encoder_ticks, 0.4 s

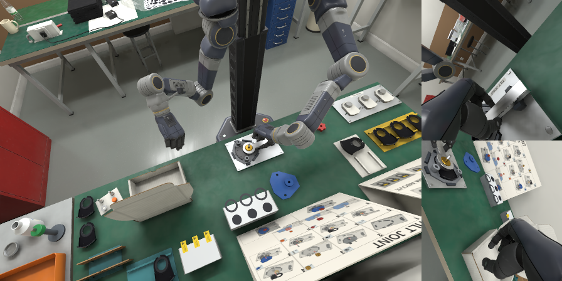R joints 93 25 -25 111 51 -106 -73, 301 -503 140, 14 -31 -94, 91 42 0, 10, tips 15 29 125, 15 64 125, 6 44 75, -10 40 66, -21 39 59. L joints -17 67 -77 42 106 -89 -131, 374 -166 38, -2 -31 -95, 100 1 -2, 10, tips 15 -29 124, 16 -62 125, 6 -45 63, -10 -43 56, -22 -42 51. Torso joints 582. Base. Camera 722 -434 778, -51 9 -85, 34 93 -11
3106,2335,1764,3307,2629,843,1219,10,15,29,125,15,64,125,6,44,75,-10,40,66,-21,39,59,1853,2806,1167,2521,3256,1034,554,10,15,-29,124,16,-62,125,6,-45,63,-10,-43,56,-22,-42,51,582,0,0,2048

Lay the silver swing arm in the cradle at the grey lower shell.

3106,2335,1764,3307,2629,843,1219,10,14,29,125,15,64,125,6,43,75,-10,40,66,-21,40,59,1854,2804,1167,2521,3254,1035,553,9,15,-28,124,16,-62,125,6,-45,63,-11,-44,55,-21,-41,52,582,0,0,2048
